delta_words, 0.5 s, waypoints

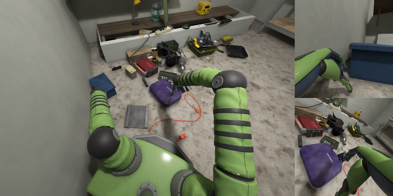R 246 782 635, 0 100 0, 42 0 91, 118, tips 15 -28 141, 23 110 144, 6 110 144. L -498 1077 674, -4 69 73, 83 43 -35, 52, tips 15 -7 146, 23 -74 144, 6 -74 144. Camera 1130, 0 82 57, 100 0 0

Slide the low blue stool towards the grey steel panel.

R right 0 tipaway 0 L left 39 down 2 away 62 tipaway 1 cw 1 tipright 2 open 1t500500500i500500500m500500500
